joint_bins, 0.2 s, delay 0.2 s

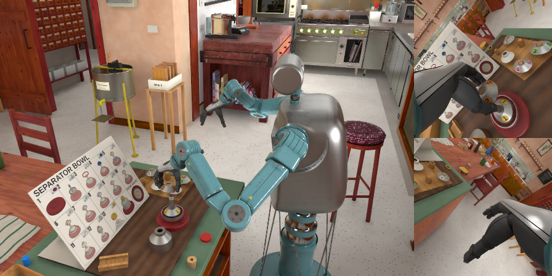R joints 63 43 -34 128 47 -109 52, 486 -219 1011, 0 0 -100, 100 0 0, 96, tips 15 -12 123, 21 106 124, 4 106 125. L joints 44 48 -17 117 50 -90 21, 521 298 957, 1 1 -100, -98 20 -1, 59, tips 15 -9 125, 21 -83 126, 4 -83 125. Torso joints 261. Base. Camera 54 1303 1697, 26 -86 -44, -96 -29 -1

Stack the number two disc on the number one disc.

128 128 128 129 128 127 128 255 128 128 128 128 128 128 128 128 128 122 130 130 129 128 132 127 118 128 128 128 128 128 128 128 128 128 128 128 128 128
